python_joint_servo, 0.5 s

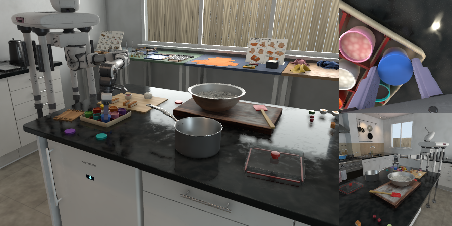R joints -23 98 92 75 76 88 -110, 820 -175 49, -5 -9 -99, 85 -52 0, 48. Torso joints 655. Base. Camera 1966 -871 557, -66 66 -36, 71 71 0
arm.servo_j([-0.398, 1.711, 1.603, 1.304, 1.329, 1.540, -1.924])
arm.gripper.move(0.048)
torso.move(0.655)
base.move(0.000, 0.000, 0.000)

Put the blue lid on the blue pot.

arm.servo_j([-0.373, 1.729, 1.650, 1.335, 1.387, 1.529, -1.973])
arm.gripper.move(0.038)
